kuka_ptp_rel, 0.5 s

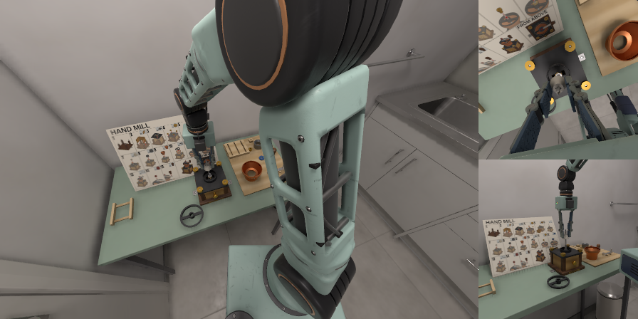R joints -41 18 -6 110 2 50 25, 391 264 192, 2 1 -100, 16 -99 -1, 28. Torso joints 378. Base. Camera -3 135 690, 64 0 -77, 0 -100 0

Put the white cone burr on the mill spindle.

PTP_REL {A1 -2.76, A2 3.82, A3 -3.09, A4 1.73, A5 1.78, A6 -4.91, A7 18.69}
GRIP(26.5)
